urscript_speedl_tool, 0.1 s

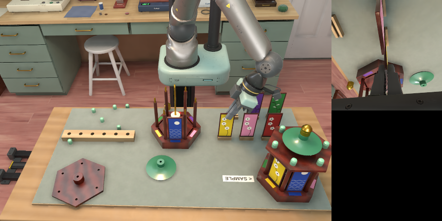R 190 688 720, -42 91 2, -5 0 -100, 3. Camera 820, -3 67 74, 100 4 0

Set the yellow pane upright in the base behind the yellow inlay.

speedl(in_tool([-0.013, -0.002, -0.027, 0.00, 0.00, 0.00]), a=5)
rq_move(255)
